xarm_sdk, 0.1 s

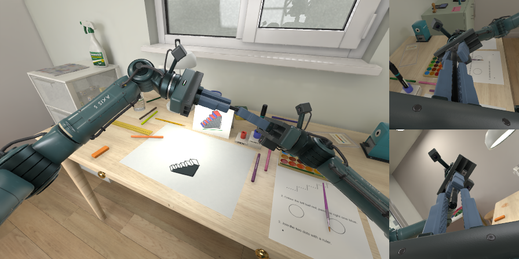R 475 -115 242, 24 88 41, 91 -6 -40, 20. L 484 -73 258, -19 -94 -28, -89 28 -35, 8. Base. Camera 117 0 441, 82 0 -57, 0 -100 0
right.set_servo_cartesian([474.9, -114.6, 241.7, -44.6, -54.8, -54.9])
right.set_gripper_position(158)
left.set_servo_cartesian([484.4, -72.7, 257.6, -128.2, -63.5, -156.3])
left.set_gripper_position(62)
base.move(0.0, 0.0, 0.0)

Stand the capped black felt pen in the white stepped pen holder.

right.set_servo_cartesian([474.7, -114.6, 241.4, -43.7, -54.2, -55.8])
right.set_gripper_position(0)
left.set_gripper_position(2)
base.move(-0.1, -0.1, 0.0)
